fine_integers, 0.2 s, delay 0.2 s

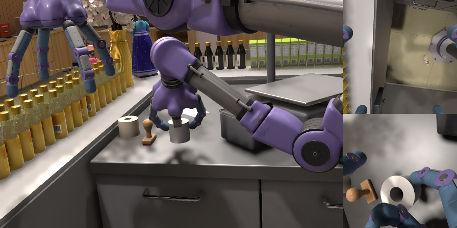R 650 -397 75, 20 -50 -84, -32 78 -54, 40, tips 0 -85 179, 37 0 181, 0 -26 113, -37 0 181. L 736 -37 293, 0 0 -100, -44 -90 0, 195, tips 0 110 179, 110 0 179, 0 -110 179, -110 0 179. Camera 163 636 451, 42 -86 -29, -91 -42 -8
65014,-39717,7491,-5594,28600,-8438,3977,0,-8527,17930,3704,1,18133,1,-2590,11337,-3687,32,18104,73575,-3698,29282,-30609,7057,-5,19540,0,10978,17881,10987,0,17877,0,-10986,17877,-10986,1,17877

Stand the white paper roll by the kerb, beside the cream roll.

71531,-36408,9836,-9456,26809,-7949,4003,0,-8519,17930,2285,-72,17568,0,-2547,11389,-2369,2,17621,73582,-3658,29274,-30608,7052,-4,19540,0,10978,17881,10987,0,17877,0,-10986,17877,-10987,1,17877
